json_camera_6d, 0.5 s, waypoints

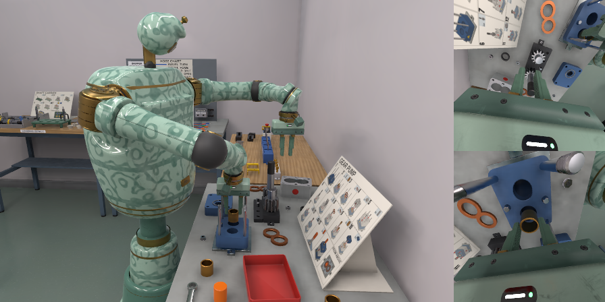R 23 210 1140, 1 92 40, -100 -2 6, 36. L 220 5 1195, -1 96 29, -100 0 -3, 19. Base. Camera 621, 0 -96 -28
{"right": {"position": [0.023, 0.210, 1.140], "rotation": [-0.059, 0.398, -0.915, -0.998, -0.018, 0.057], "gripper": 0.036}, "left": {"position": [0.220, 0.005, 1.195], "rotation": [0.028, 0.287, -0.957, -1.000, 0.003, -0.028], "gripper": 0.019}, "base": [0.000, 0.000, 0.000]}

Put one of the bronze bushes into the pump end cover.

{"right": {"position": [0.023, 0.235, 1.143], "rotation": [-0.059, 0.399, -0.915, -0.998, -0.017, 0.057], "gripper": 0.027}, "left": {"position": [0.220, 0.005, 1.195], "rotation": [0.028, 0.287, -0.957, -1.000, 0.003, -0.028], "gripper": 0.019}, "base": [0.000, 0.000, 0.000]}
